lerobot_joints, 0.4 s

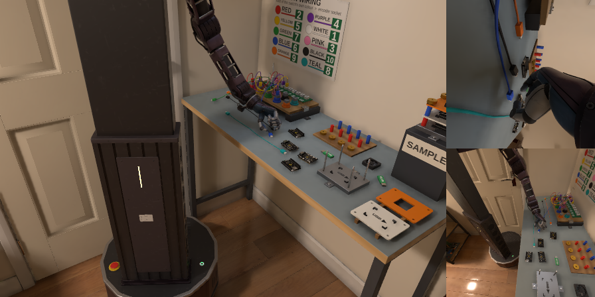R joints 34 8 147 54 -22 24 -77, 61 -463 822, -76 -10 -65, 13 -99 0, 11, tips 15 23 91, 15 57 91, 5 37 62, -8 33 55, -18 33 50. Torso joints 926. Base. Camera -1058 -228 1446, 85 -4 -53, -4 -100 1
{"j1.pos": 34.2, "j2.pos": 8.1, "j3.pos": 147.4, "j4.pos": 54.4, "j5.pos": -22.3, "j6.pos": 24.0, "j7.pos": -77.2, "grip.pos": 14, "thumb_x.pos": 14.7, "thumb_y.pos": 22.8, "thumb_z.pos": 90.9, "index_x.pos": 14.6, "index_y.pos": 56.7, "index_z.pos": 91.1, "middle_x.pos": 5.2, "middle_y.pos": 36.6, "middle_z.pos": 62.3, "ring_x.pos": -8.5, "ring_y.pos": 33.5, "ring_z.pos": 55.3, "little_x.pos": -18.1, "little_y.pos": 33.1, "little_z.pos": 49.5, "t1.pos": 925.6, "forward.pos": 0.0, "left.pos": 0.0, "turn_left.pos": 0.0}

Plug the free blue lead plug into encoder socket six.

{"j1.pos": 29.3, "j2.pos": 9.9, "j3.pos": 147.8, "j4.pos": 43.6, "j5.pos": -18.3, "j6.pos": 29.6, "j7.pos": -80.7, "grip.pos": 15, "thumb_x.pos": 14.7, "thumb_y.pos": 22.7, "thumb_z.pos": 90.9, "index_x.pos": 14.6, "index_y.pos": 56.6, "index_z.pos": 91.0, "middle_x.pos": 5.2, "middle_y.pos": 36.6, "middle_z.pos": 62.4, "ring_x.pos": -8.5, "ring_y.pos": 33.6, "ring_z.pos": 54.5, "little_x.pos": -17.9, "little_y.pos": 33.1, "little_z.pos": 48.8, "t1.pos": 925.6, "forward.pos": -0.1, "left.pos": 0.0, "turn_left.pos": 0.0}
